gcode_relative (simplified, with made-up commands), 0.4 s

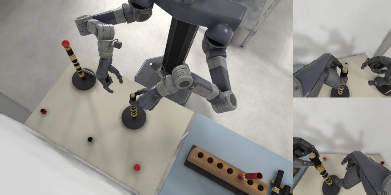R 519 -91 294, 11 64 -76, 98 -18 0, 30, tips 15 15 124, 15 78 125, 7 44 74, -10 41 66, -21 39 60. L 537 15 325, 0 -64 -77, -100 0 0, 11, tips 15 -29 124, 16 -65 125, 7 -45 63, -10 -42 56, -22 -42 51. Base. Camera 819 193 1202, -33 -14 -93, -49 87 4

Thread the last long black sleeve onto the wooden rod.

T1 G91 G1 X0.0 Y0.0 Z0.0 A0.0 B0.0 C0.0 S30.0
T2 G91 G1 X0.0 Y0.1 Z-3.8 A0.0 B0.0 C0.0 S12.6
T2 M100 (thumb) -0.8 10.8 2.4
T2 M100 (index) -0.7 -10.5 2.3
